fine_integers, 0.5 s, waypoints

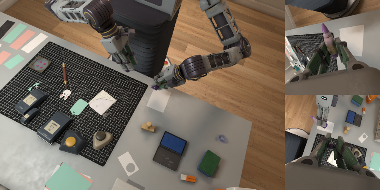R 521 135 257, -1 51 -86, 100 2 0, 20. L 444 259 109, -3 -50 -87, -15 86 -49, 26. Camera 1008 352 929, -49 -14 -86, -42 90 9
52086,13462,25725,-18927,-19371,-5190,2014,44370,25872,10932,2179,-29608,7833,2610

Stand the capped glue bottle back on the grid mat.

52087,13437,25715,-18927,-19369,-5189,4,45491,24777,12946,7274,-25783,9205,2213
